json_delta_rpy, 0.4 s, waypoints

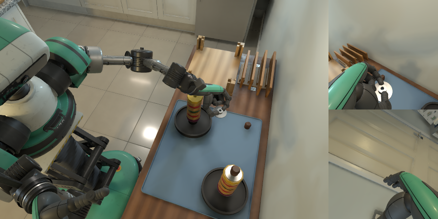R 505 -250 460, 93 32 17, 34 -93 -11, 96, tips 15 -12 123, 21 106 124, 4 106 125, -13 107 122, -28 104 102. L 641 216 197, 46 -33 -82, -59 -81 -1, 7, tips 18 -31 106, 18 -61 108, 7 -44 65, -10 -42 58, -21 -41 53. Base. Camera 641 -253 855, -24 53 -82, 94 34 -6

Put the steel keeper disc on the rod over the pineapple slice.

{"right": {"position": {"x": -0.4, "y": 0.1, "z": 0.0}, "rotation": {"roll": 0.0, "pitch": 0.0, "yaw": -0.1}}, "left": {"position": {"x": -77.0, "y": 45.5, "z": 31.2}, "rotation": {"roll": -0.4, "pitch": 0.5, "yaw": -11.3}, "grip": 0.00, "thumb": {"thumb_x": -0.2, "thumb_y": -2.6, "thumb_z": -1.2}, "index": {"index_x": 0.9, "index_y": 5.0, "index_z": -2.2}, "middle": {"middle_x": 0.0, "middle_y": -0.1, "middle_z": 0.0}, "ring": {"ring_x": -0.3, "ring_y": -0.3, "ring_z": -0.3}, "little": {"little_x": 0.5, "little_y": 0.5, "little_z": 0.7}}, "base": {"forward": 0.1, "left": 0.0, "turn_left": 0.0}}
